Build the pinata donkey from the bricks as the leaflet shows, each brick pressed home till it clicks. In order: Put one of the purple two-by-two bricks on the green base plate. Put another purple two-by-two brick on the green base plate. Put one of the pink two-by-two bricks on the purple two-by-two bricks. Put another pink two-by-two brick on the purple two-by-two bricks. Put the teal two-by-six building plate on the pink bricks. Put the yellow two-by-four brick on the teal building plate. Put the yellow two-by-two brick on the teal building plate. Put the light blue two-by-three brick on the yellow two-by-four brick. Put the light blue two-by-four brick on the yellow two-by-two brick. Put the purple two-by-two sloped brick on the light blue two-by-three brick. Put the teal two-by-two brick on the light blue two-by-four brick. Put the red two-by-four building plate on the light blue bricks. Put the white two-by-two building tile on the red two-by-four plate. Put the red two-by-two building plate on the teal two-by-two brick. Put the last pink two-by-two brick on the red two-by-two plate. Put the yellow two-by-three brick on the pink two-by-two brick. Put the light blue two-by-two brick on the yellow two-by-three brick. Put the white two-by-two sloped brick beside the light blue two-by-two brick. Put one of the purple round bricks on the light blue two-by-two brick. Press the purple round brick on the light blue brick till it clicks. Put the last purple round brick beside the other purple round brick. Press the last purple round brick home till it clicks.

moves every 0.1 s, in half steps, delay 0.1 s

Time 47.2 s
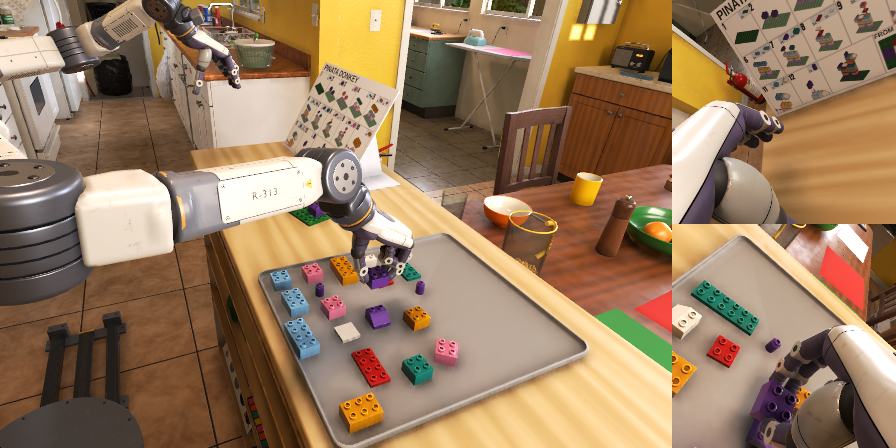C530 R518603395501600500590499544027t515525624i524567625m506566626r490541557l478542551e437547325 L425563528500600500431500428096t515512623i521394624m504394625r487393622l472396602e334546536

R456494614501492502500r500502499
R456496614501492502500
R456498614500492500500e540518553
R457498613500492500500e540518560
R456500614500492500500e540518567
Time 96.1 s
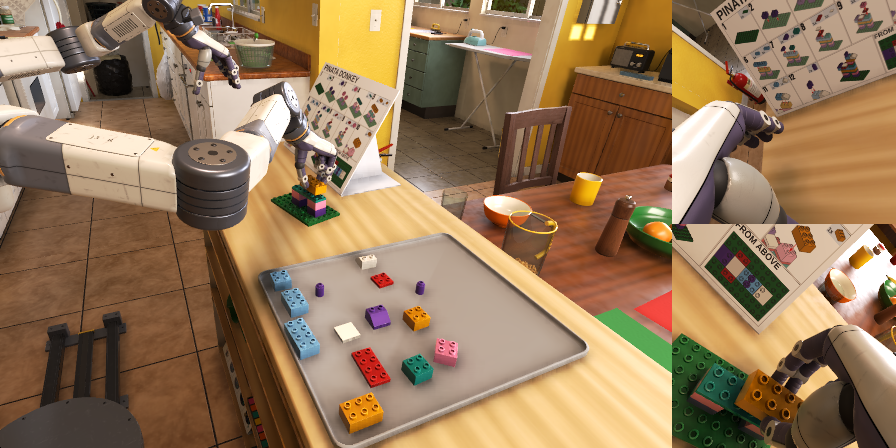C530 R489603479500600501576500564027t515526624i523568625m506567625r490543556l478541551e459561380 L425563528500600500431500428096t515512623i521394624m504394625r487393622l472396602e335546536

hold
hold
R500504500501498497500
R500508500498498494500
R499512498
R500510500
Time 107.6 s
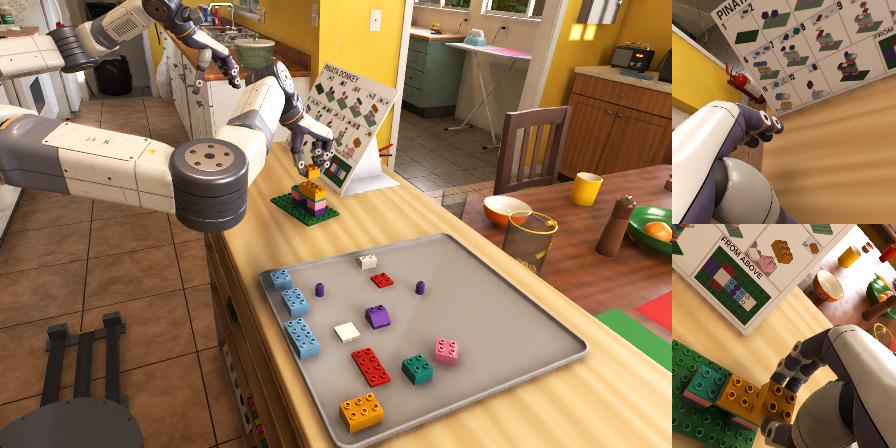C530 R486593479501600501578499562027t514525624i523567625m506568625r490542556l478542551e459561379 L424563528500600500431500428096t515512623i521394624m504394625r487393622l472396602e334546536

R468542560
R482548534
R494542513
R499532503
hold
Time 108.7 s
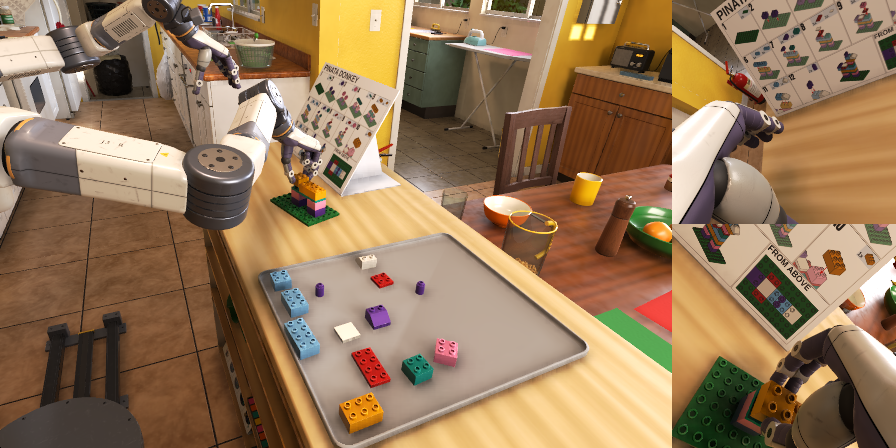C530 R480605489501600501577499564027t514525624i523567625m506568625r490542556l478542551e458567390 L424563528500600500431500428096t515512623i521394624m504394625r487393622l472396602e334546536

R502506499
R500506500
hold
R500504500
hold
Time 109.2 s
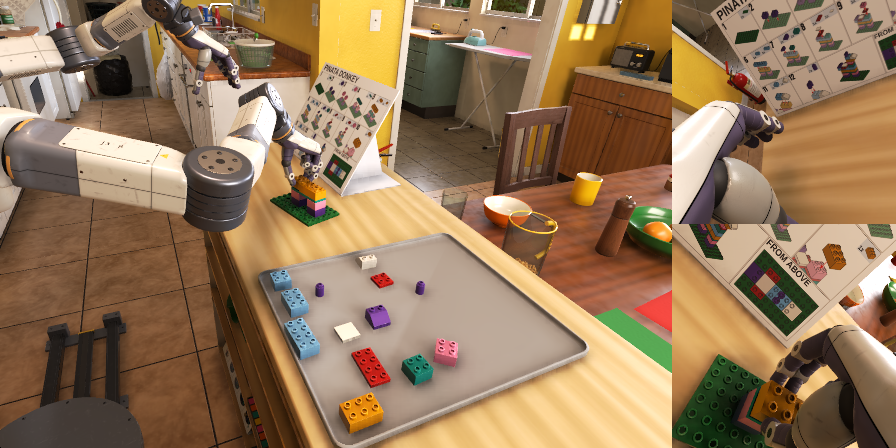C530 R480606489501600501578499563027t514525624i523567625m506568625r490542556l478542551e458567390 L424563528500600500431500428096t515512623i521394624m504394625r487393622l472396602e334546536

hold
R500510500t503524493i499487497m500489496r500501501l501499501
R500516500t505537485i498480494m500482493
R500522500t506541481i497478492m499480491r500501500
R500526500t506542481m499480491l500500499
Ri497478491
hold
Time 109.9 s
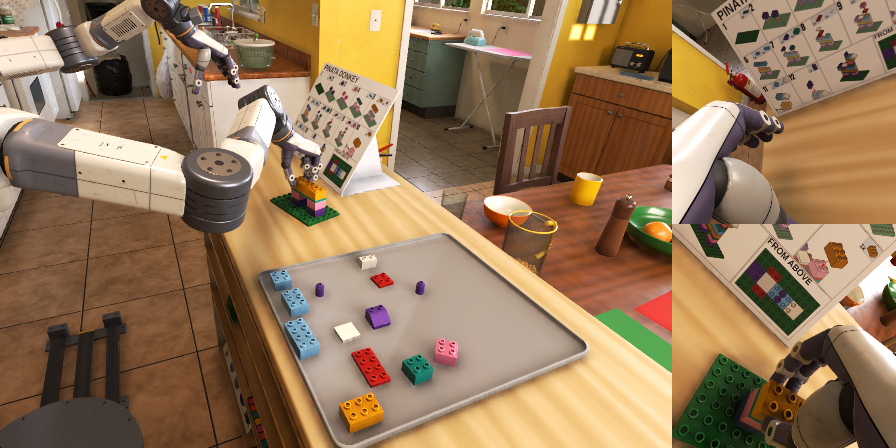C530 R480607489501600502578498563025t514526624i523566625m506567624r490543557l479541552e458568389 L424562528500600500431500428096t515512623i521394624m504394625r487393622l472396602e334546536

R502512499
R500504500
hold
R500504500
hold
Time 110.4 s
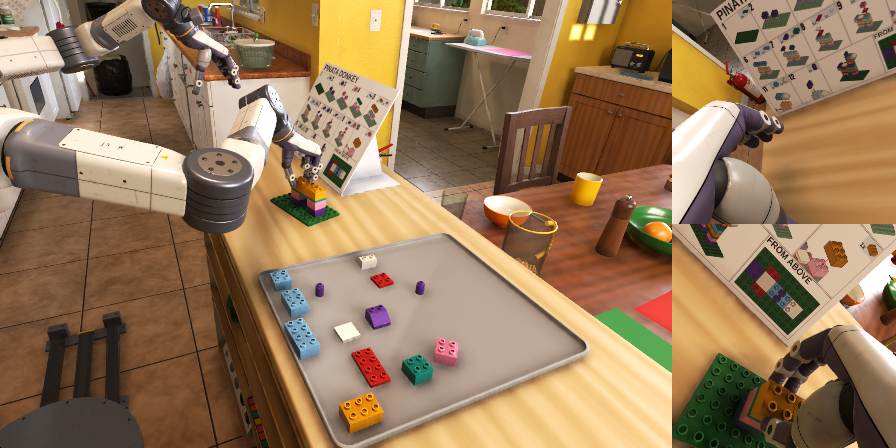C530 R480607489501600501578499562025t515526624i525566625m507567624r490543556l478541551e458568389 L424563528500600500431500428096t515512623i521394624m504394625r487393622l472396602e334546536

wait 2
R500502500t502523493i498488497m499489496
R500500500t500501500i500500501m500499500
Rt500498500i500502500m500502500
R500498500t500496500i500504500m500504500
R500482500t500493499i500507499m500508499r500499502l500499501
R499460496t500493500i499508500m500508500r500498504l501497503
R501444473500502500500t500497500i499504500m499503500r500499503l500498505e507470478
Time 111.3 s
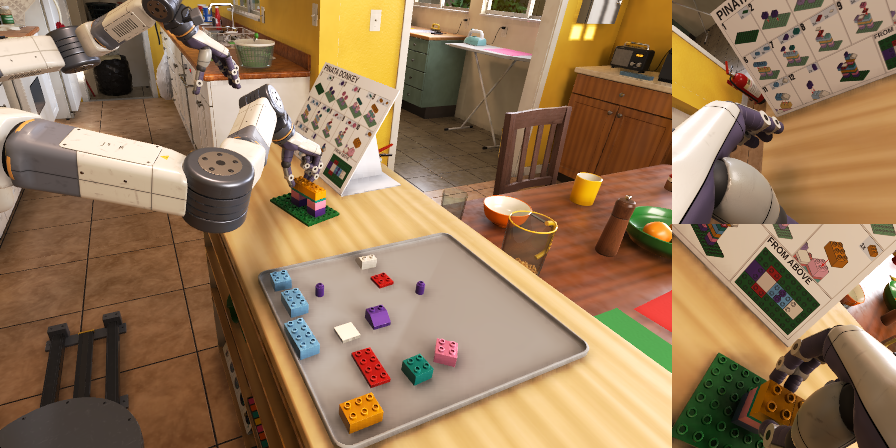C530 R480606489501600501578499563034t515522624i525570625m507571625r490543557l478541551e458567389 L425563528500600500431500428096t515512623i521394624m504394625r487393622l472396602e334546536

R503442443500506500500r500498507
R505454410500508500500m499498501l500500503
R505470388501508502500t500501501l500501503
R505486379499506503500r500500502
R505492379498506501500t500501500l501500502
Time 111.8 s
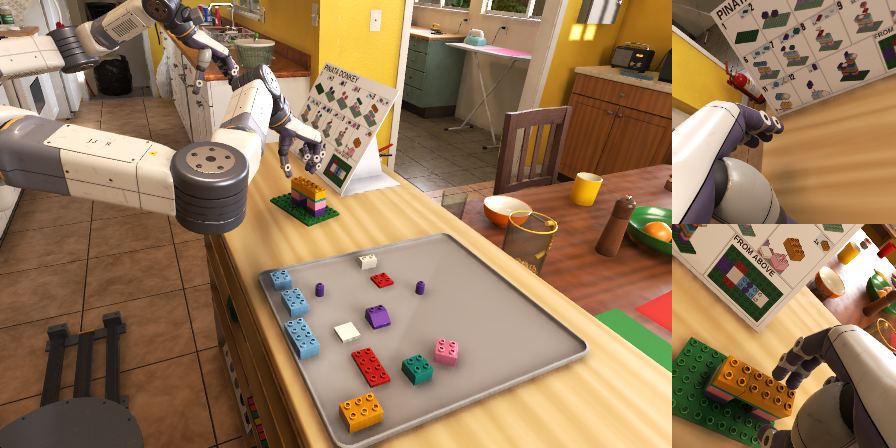C530 R481595474501600501581499559041t515518624i524574625m506574625r490540565l478539557e459562376 L424563528500600500431500428096t515512623i521394624m504394625r487393622l472396602e334546536

R504498380498506501500r500500501
R504502377498508501500
R504506377498508501500l500500501
R504508377500506500500
R505514379500506500500
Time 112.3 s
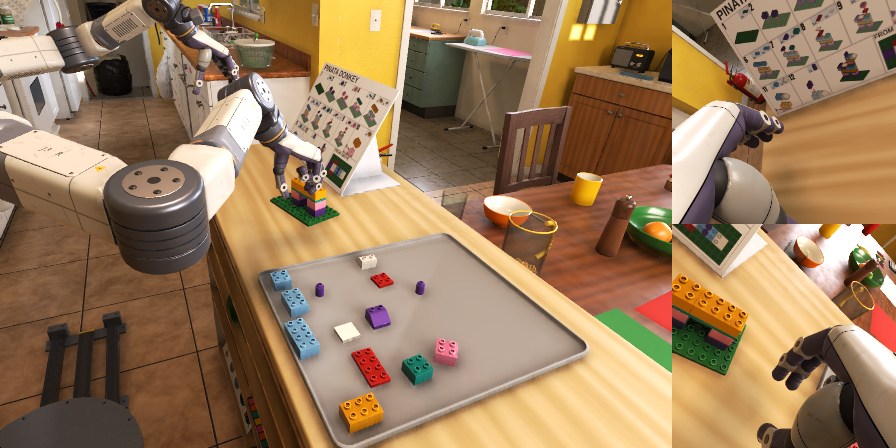C530 R482594445500600500584500555040t515520624i524574625m506574626r490540566l479539559e452557349 L424563528500600500431500428096t515512623i521394624m504394625r487393622l472396602e334546536

R505516379500506500500
R505522381498508501500
R505524381498508501500
R506532383498508501500e423452424
R507538387500506500500e424454437
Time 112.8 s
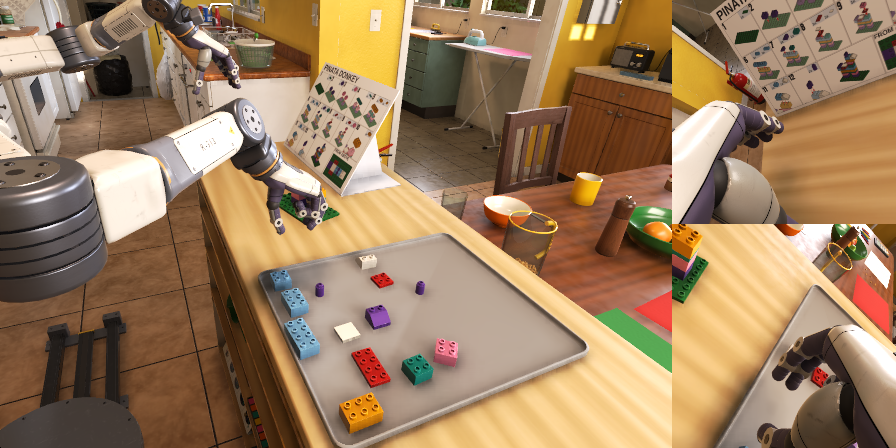C530 R483598417500600500587500550040t515520624i524574625m506574626r490540566l479539559e436545325 L424563528500600500431500428096t515512623i521394624m504394625r487393622l472396602e334546536

R505544403500506500500
R503548421500506500500
R502546448
R501542473
R501526490
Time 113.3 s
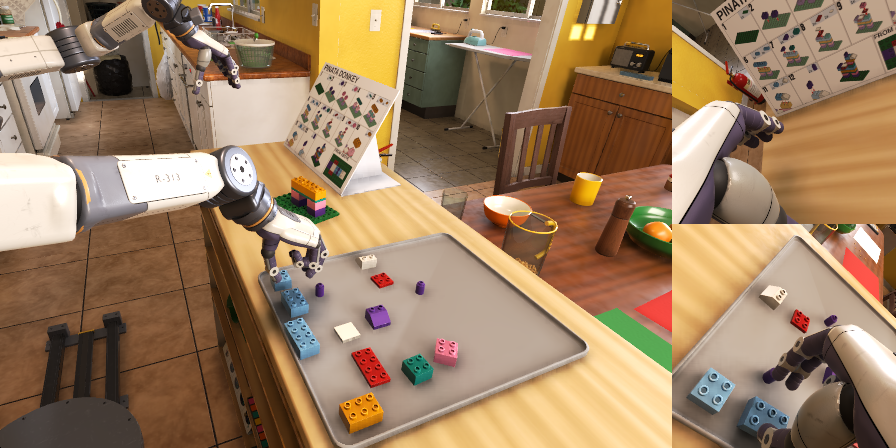C530 R484608395500600500589500546040t515520624i524574625m506574626r490540566l479539559e423537314 L424562528500600500431500428096t515512623i521394624m504394625r487393622l472396602e334546536

R501512497
hold
hold
R500500500
R500510500
R500526500
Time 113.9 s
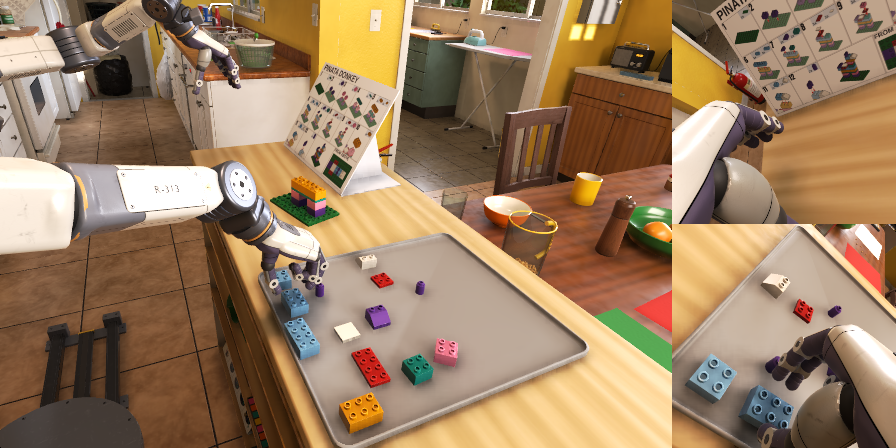C530 R484612394500600500589500546040t515520624i524574625m506574626r490540566l479539559e423536314 L424563528500600500431500428096t515512623i521394624m504394625r487393622l472396602e334546536

R500536500
R500532500
R500520500
hold
hold
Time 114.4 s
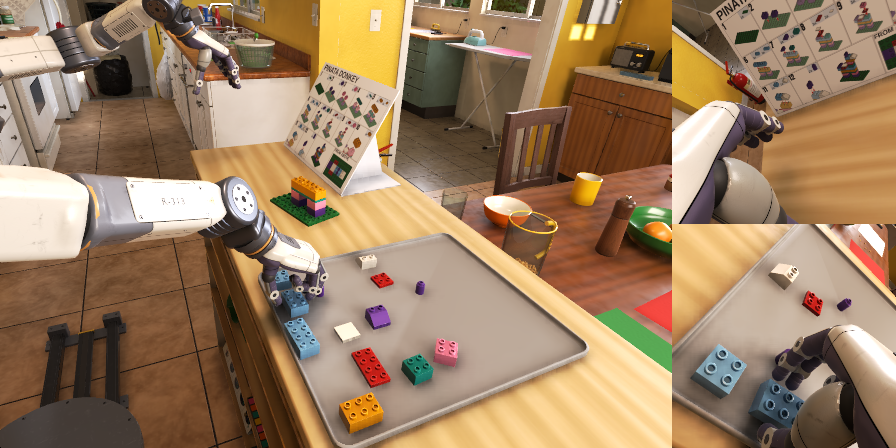C530 R484618394500600500589500546040t515520624i524574625m506574626r490540566l479539559e425538315 L425563528500600500431500428096t515512623i521394624m504394625r487393622l472396602e334546536

hold
Rt500504500i500495500m500495500
hold
Rt500504500i500495500m500495500
Rt500504500i500495500m500494500
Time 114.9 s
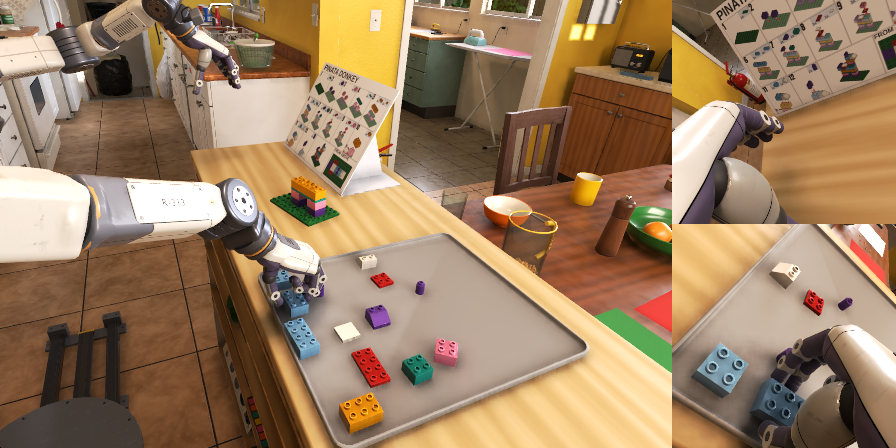C530 R484618394500600500589500546033t515523624i524570625m506570626r490540566l479539559e425538315 L425563528500600500431500428096t515512623i521394624m504394625r487393622l472396602e334546536

Ri500495500m500495500
Rt500499500i500495500m500497500
Rt500504499i500499499m500498498
Rt501510498i499497499m500496498r500501498l500500498
Rt501517496i499496498m500495497r500500497
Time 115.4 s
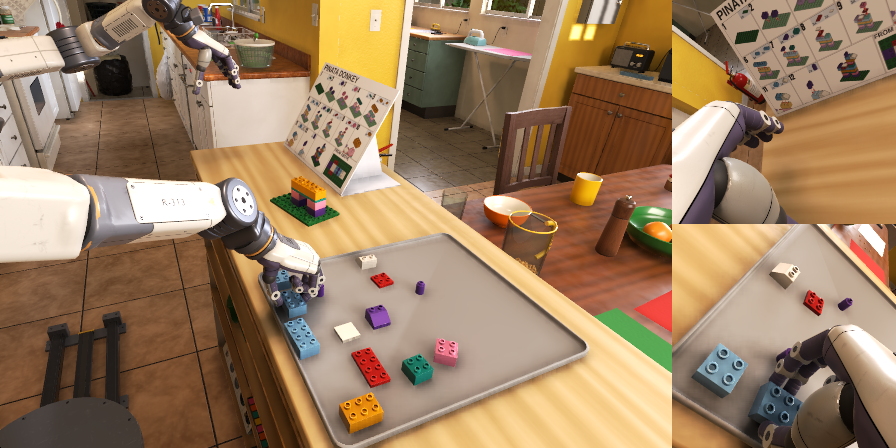C530 R484618394500600500589500546029t515522624i524566625m506566625r490540566l479539559e425538315 L425563528500600500431500428096t515512623i521394624m504394625r487393622l472396602e334546536

Ri499494499m500494498l501500497
Ri499493498m500493498r500500497
Rt501513497r500500497l501501498
Rl500500498
Rr500500497l500500498
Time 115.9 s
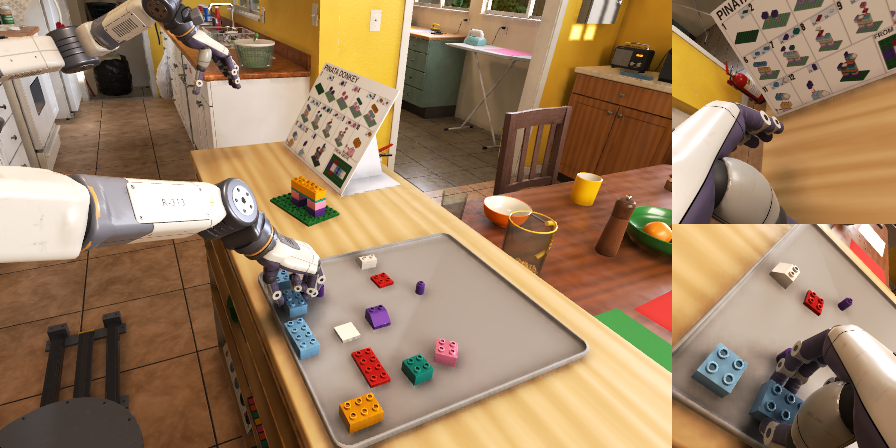C530 R484618394500600500589500546027t515525624i524567625m506567625r491540561l479540556e425538315 L425563528500600500431500428096t515512623i521394624m504394625r487393622l472396602e334546536

R500488500
R500468500t501514497r500500497l500501498
R501442509
R502424528500498500500
R503418555500494500500r499501499l500501498
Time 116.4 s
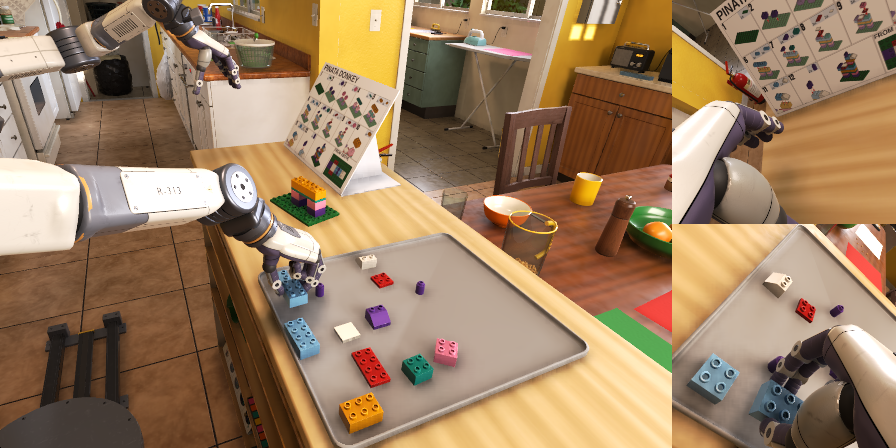C530 R484611395500600500589499546027t515525624i524567625m506566625r491540558l479540553e423537315 L425563528500600500431500428096t515512623i521394624m504394625r487393622l472396602e334546536

R507428587500492500500
R510444609501490502500
R511456620501490502500r500501499l500501499
R510466623500490500500
R510472626500490500500
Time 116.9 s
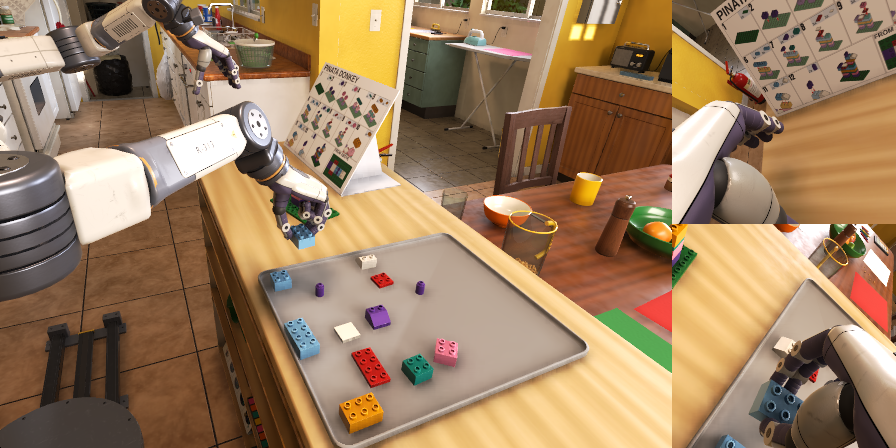C530 R486596417500600501586500552027t515525624i524567625m506566625r490541557l478542551e435544323 L425563528500600500431500428096t515512623i521394624m504394625r487393622l472396602e334546536

R510478626500490500500r500502499e577552608
R510482626500490500500e566544610
R510488626501490497500e557536614
R511494628501490497500e550530621
R511500628502490499500
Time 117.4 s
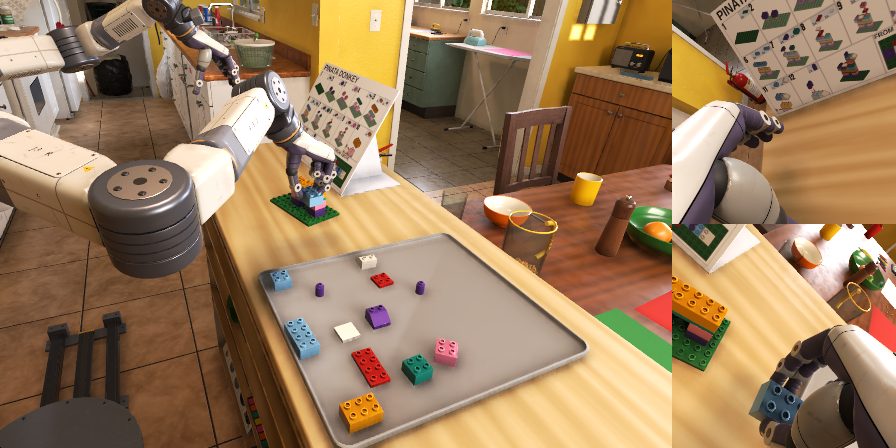C530 R488592447500600501581500558027t515525624i524567625m506566625r490543556l478542551e452556348 L425563528500600500431500428096t515512623i521394624m504394625r487393622l472396602e334546536

R510506623500490500500
R508514610500492500500
R507524594502492499500
R506530566502494499500
R503534537502496499500
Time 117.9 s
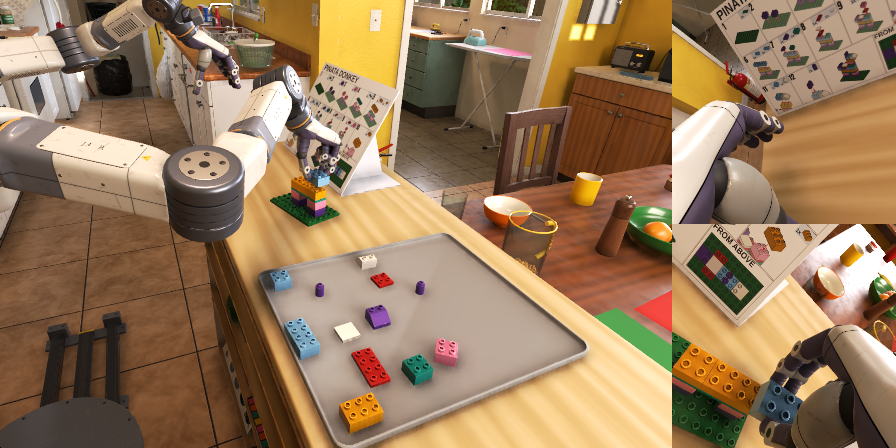C530 R491595473500600501577500564027t515525624i524567625m506566625r490543556l478542551e459562374 L425563529500600500431500428096t515512623i521394624m504394625r487393622l472396602e334546536

R500526514
R499516503
hold
hold
hold
R501504502499496498500
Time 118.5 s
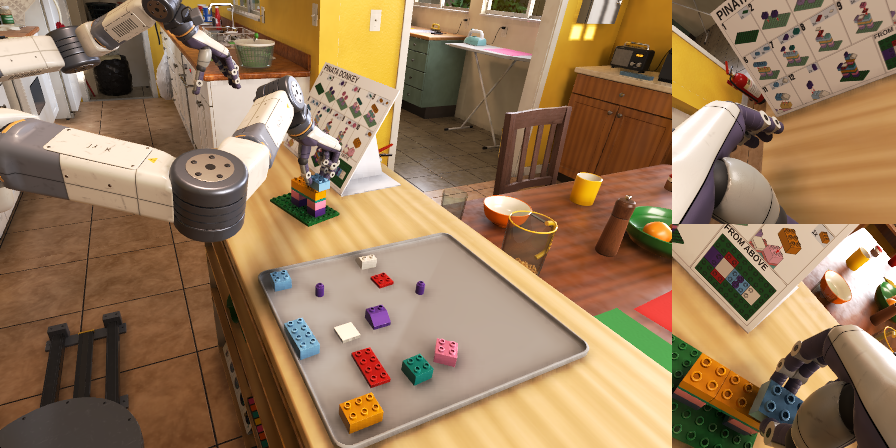C530 R491599476500600501576499565027t515525624i524567625m506566625r490543556l478542551e459564378 L425563528500600500431500428096t515512623i521394624m504394625r487393622l472396602e334546536

R503508501
R501512502499496498500
R501512502
hold
hold
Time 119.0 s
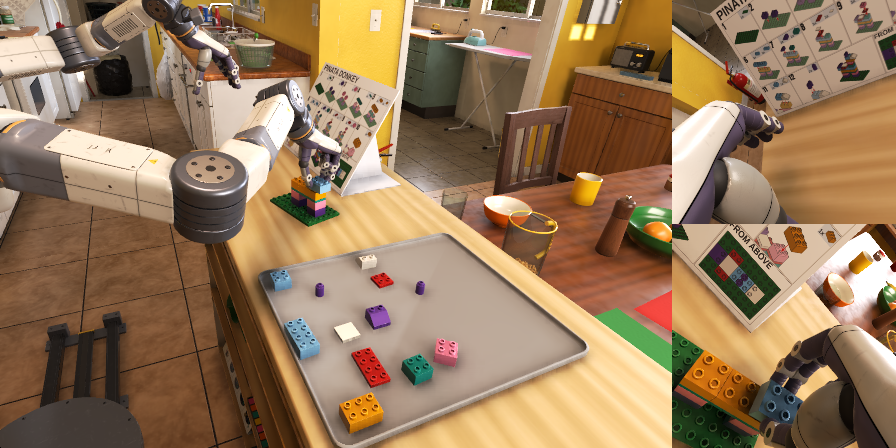C530 R491601477501600500574499567027t515525624i523567625m506566625r490543556l478542551e458565378 L425563528500600500431500428096t515512623i521394624m504394625r487393622l472396602e334546536

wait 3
R500504500
hold
hold
R500510500t502525492i499489497m499488495r500500501l501499501
R500516500t504538484i498482494m499481492
R500522500t505542481i498479493m499480491
R502528499t505542481m499479491
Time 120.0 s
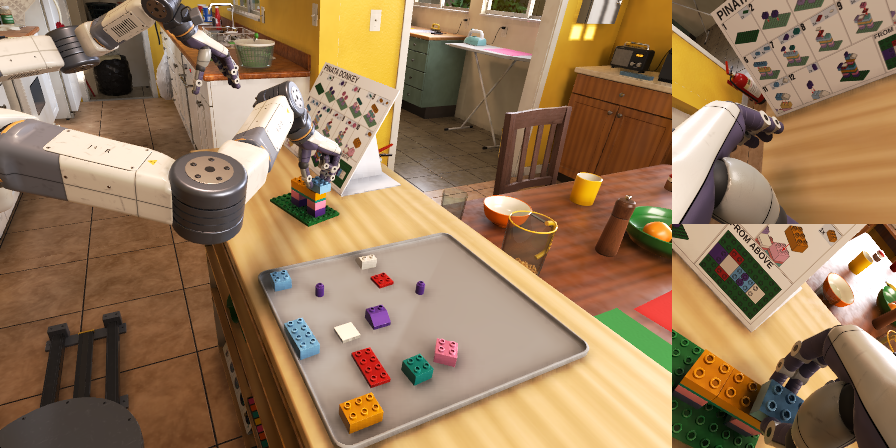C530 R491601477501600501574498567025t515526624i524566625m506566625r490543557l479541551e458565378 L424562528500600500431500428096t515512623i521394624m504394625r487393622l472396602e334546536

Rr499500499
Rl500501499
R502514499i496479492
R502506499
R502504499
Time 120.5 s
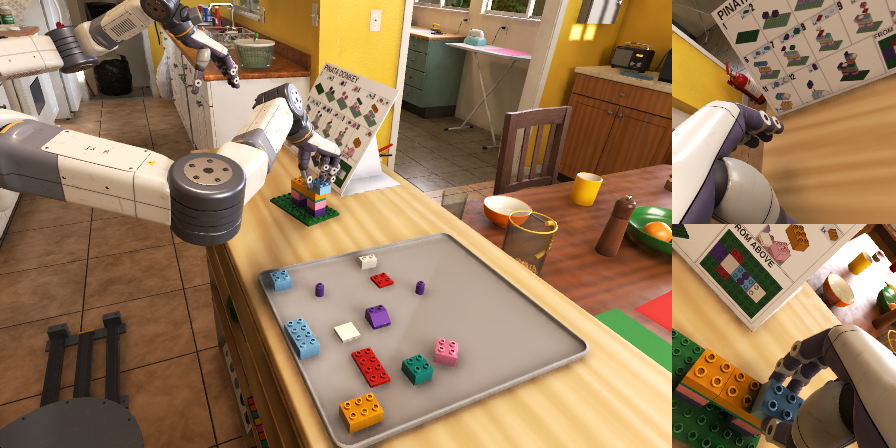C530 R491602477501600501574498567025t515526624i524566625m504566625r489543556l478542551e458566378 L424562528500600500431500428096t515512623i521394624m504394625r487393622l472396602e334546536

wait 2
R502504499t504532487i498483494m501484493
R502502499t501512497i499494498m501494498
Rt500499500i500501500m500501500
R502498499t500497500i500503500m499503500
R502482499t500495500i500505500m499505500
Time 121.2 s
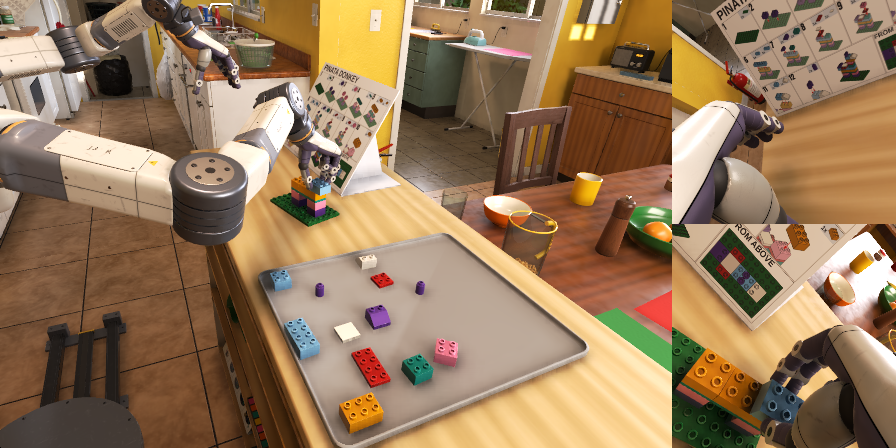C530 R491602477501600500574499567029t515524624i523568625m504567625r489543556l478542551e458566378 L424563528500600500431500428096t515512623i521394624m504394625r487393622l472396602e334546536

R501462494t500493500i500508500m500508500r500498504l500498504
R501446473500502500500t500495500i500506500m502505500r500499503l500499503e504470481
R498444443500506500500t500498500i500502500r500498507l501498506
R498456410500508500500t500501500r500500504l500500503
R498472389501508502500r500500504l500500503
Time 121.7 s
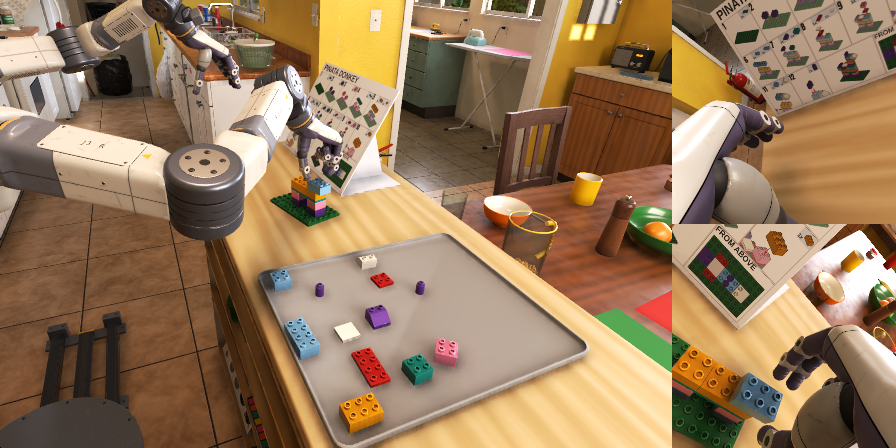C530 R491593470501600500576499565042t515518624i523575625m506574625r490541561l478540555e459561374 L424563529500600500431500428096t515512623i521394624m504394625r487393622l472396602e334546536

R499488380499508503500r500500502l500500502
R500496377499508503500r500500502
R498502379498508501500r500500502
R498504379500506500500r500500502l501500501
R497506380500506500500
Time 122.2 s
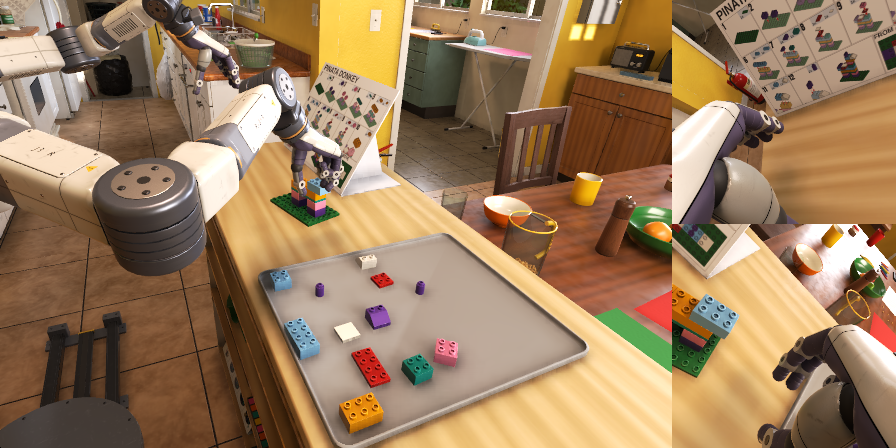C530 R491590442501600500580499560040t515519624i523574625m506574625r490541565l478540558e452556349 L425563528500600500431500428096t515512623i521394624m504394625r487393622l472396602e334546536

R498508379500508500500r500499501
R500514377498508501500l500499501
R498516379498508501500
R498520379498506501500
R498522381501506502500e417448430
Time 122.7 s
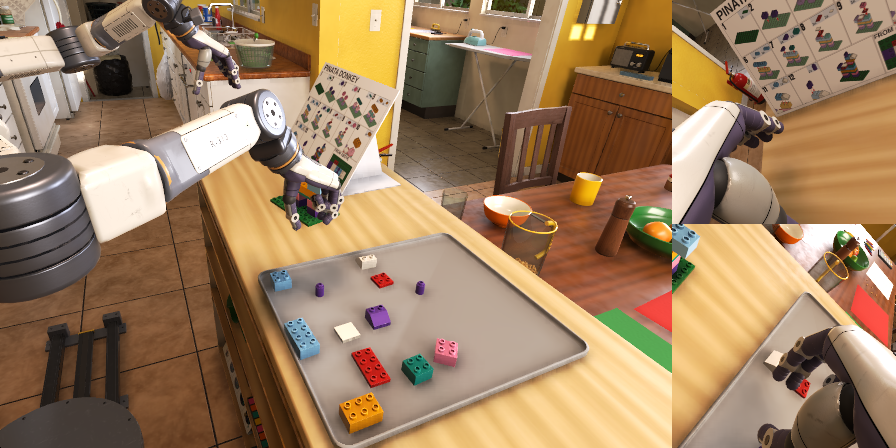C530 R490593413501600500583499555040t515519624i523574625m506574625r490540566l478539559e437546325 L425563528500600500431500428096t515512623i521394624m504394625r487393622l472396602e334546536

R499528380501508502500l501500500e421458442
R498532381500508500500e421460450
R498538386500508500500
R498542393498508501500
R500548406498508501500
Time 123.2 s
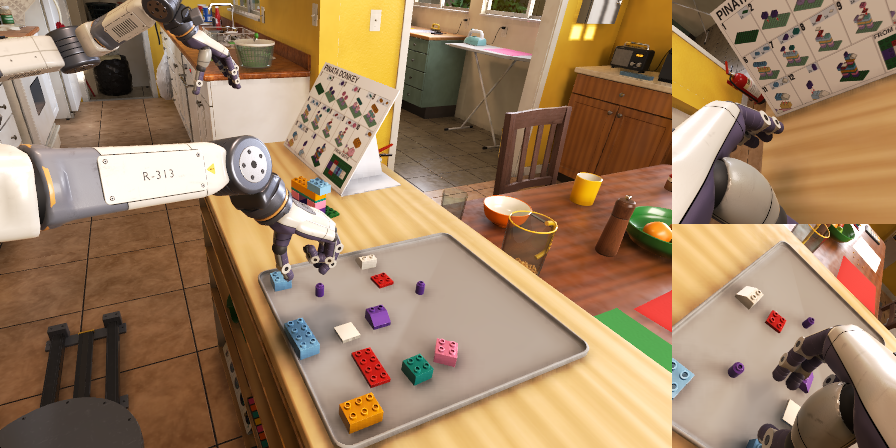C530 R490600385500600500586500550040t515519624i523574625m506574625r490540566l479539559e418535311 L424563528500600500431500428096t515512623i521394624m504394625r487393622l472396602e334546536

R500552425500506500500
R499550452500504500500
R499544474
R501528490
hold
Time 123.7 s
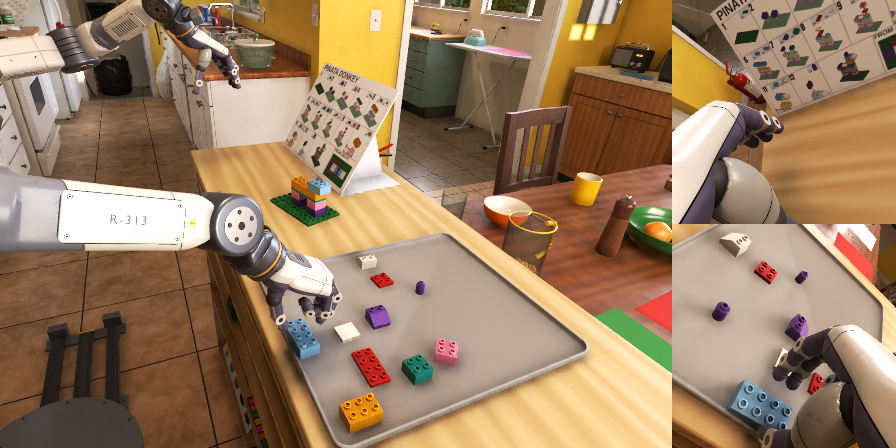C530 R489611372500600500588500547040t515519624i523574625m506574625r490540566l479539559e411531309 L424563528500600500431500428096t515512623i521394624m504394625r487393622l472396602e334546536

hold
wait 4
R500498500
hold
R500498500
hold
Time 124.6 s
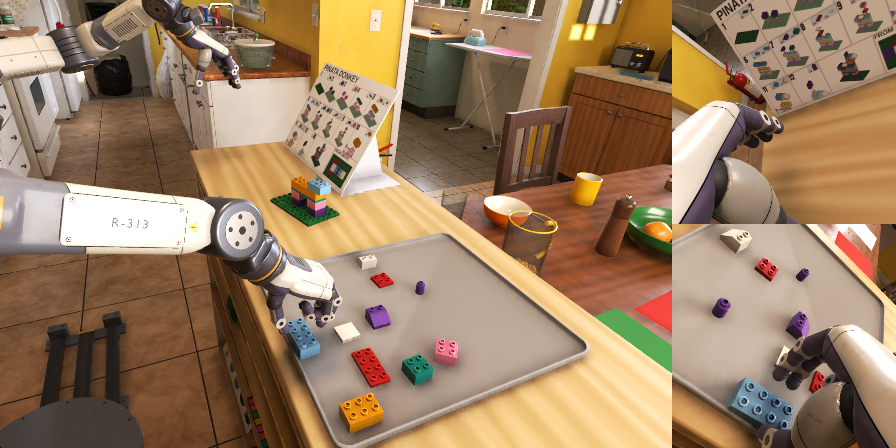C530 R490612372500600500588500547040t515519624i523574625m506574625r490540566l479539559e412531309 L424563528500600500431500428096t515512623i521394624m504394625r487393622l472396602e334546536

hold
R498518501
R498532501
R500538500
R502526499
R500514500
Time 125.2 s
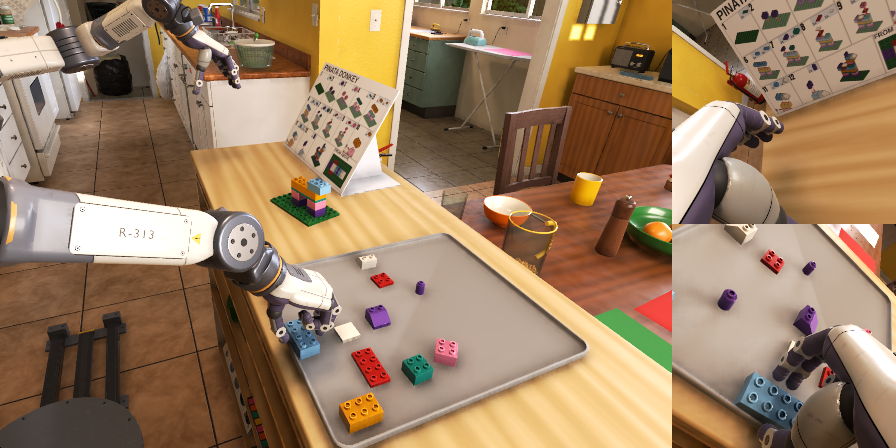C530 R490617372500600500588500547040t515519624i523574625m506574625r490540566l479539559e413532310 L425563528500600500431500428096t515512623i521394624m504394625r487393622l472396602e334546536

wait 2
R500500500
hold
Rt500504500i500496500m501495500
hold
Rt500504500i500496500m500495500
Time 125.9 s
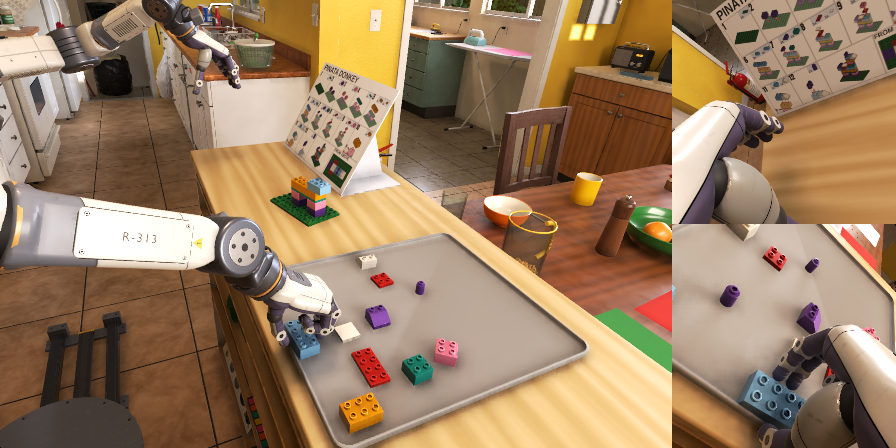C530 R489618372500600500588500547039t515520624i523573625m506574625r490540566l479539559e414532310 L425563528500600500431500428096t515512623i521394624m504394625r487393622l472396602e334546536

Rt500503500i500496500m500495500
Rt500503500i500496500m500495500
Rt500503500i500496500m500495500
Rt500501500i500501500m500499499
Rt501506499i500499500m500497499r500500499l500500499
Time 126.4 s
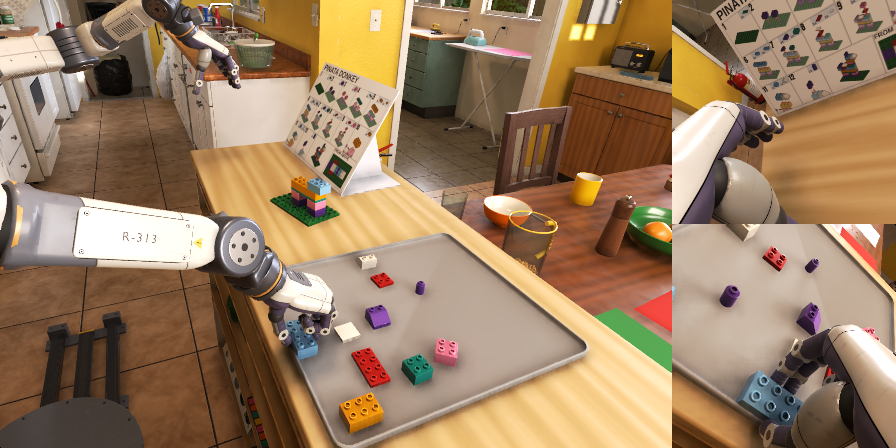C530 R489618372500600500588500547029t515523624i523568625m506567626r490540566l479539559e414532310 L425563528500600500431500428096t515512623i521394624m504394625r487393622l472396602e334546536

Rt501512498i500496499m500495498r500500497l500500497
Rt501515497i499494499m500493498l501500497
Rt501513497i499494498m499493497r500500497
Rt501514496i499492498m499491497r500500497l501501498
Rl501500498
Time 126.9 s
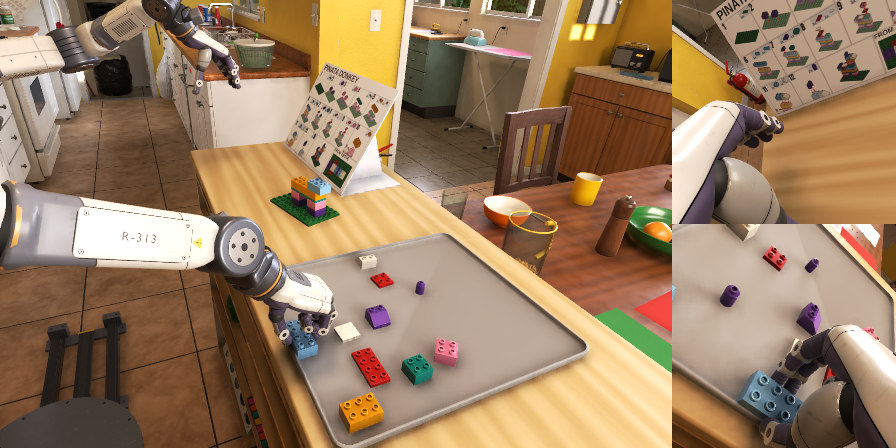C530 R489618372500600500588500547027t515525624i523567625m506566625r490540563l479539556e414532310 L424563528500600500431500428096t515512623i521394624m504394625r487393622l472396602e334546536

Ri500493499r500500497l500500498
R500490500t501515497r500500497l500500498
R500470500e486496493
R499444510r500501497l500501498e483496492
R497422528500498500500
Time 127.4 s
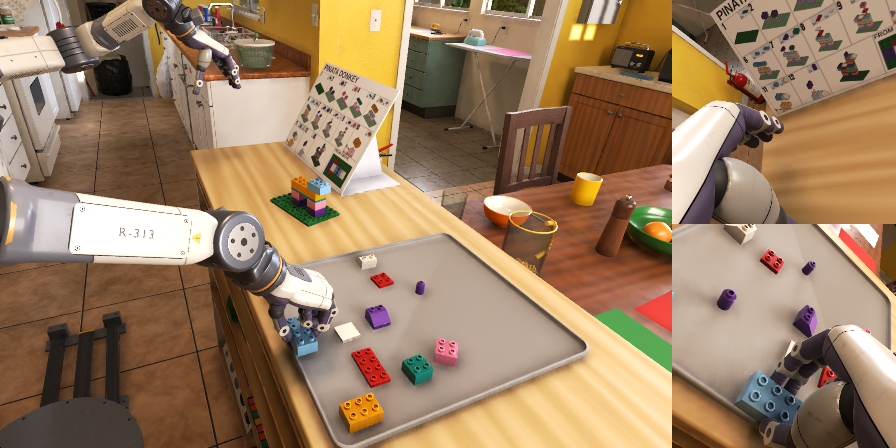C530 R490615372500600500588500547027t515524624i524567625m506566625r490540559l479540553e413532309 L425563528500600500431500428096t515512623i521394624m504394625r487393622l472396602e334546536

R496416555500494500500
R495426585500492500500r500501499l500501499
R494442610500492500500
R493454620500494500500
R493462623500494500500r500501499l500501499
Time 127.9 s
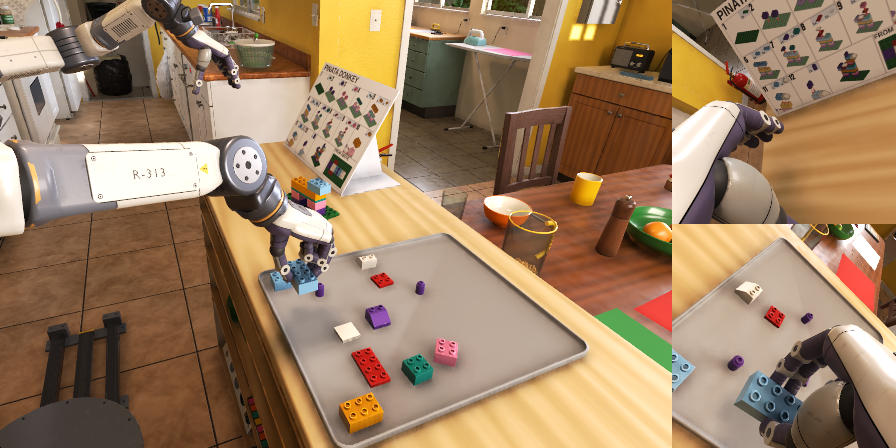C530 R488598389500600500586500551027t515524624i524567625m506566625r490541557l478541552e416533311 L424563528500600500431500428096t515512623i521394624m504394625r487393622l472396602e334546536

R492468625500494500500
R492474625503494501500
R492476625503494501500
R492480625502494499500
R491482626500492500500
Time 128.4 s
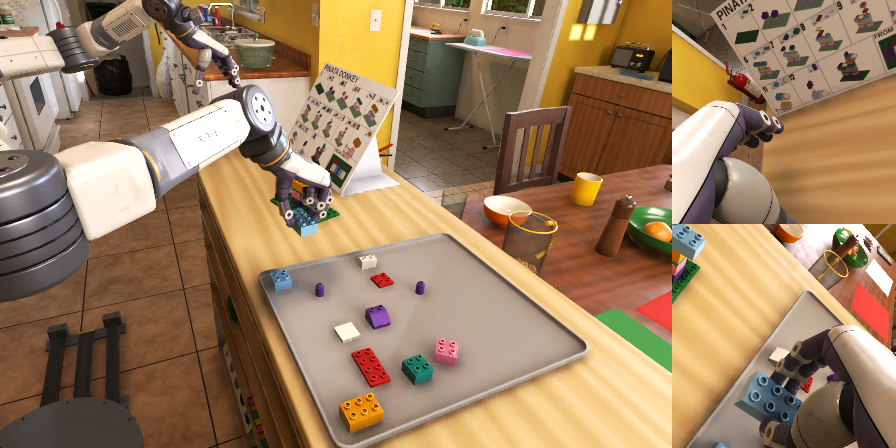C530 R486591418500600501584500555027t515524624i524567625m506566625r490542556l478542551e435545324 L425563528500600500431500428096t515512623i521394624m504394625r487393622l472396602e335546536

R492486628500494500500e576552610
R492488628500494500500e567542614
R492492628501494497500e557532618
R492494628502492499500
R492498628502492499500
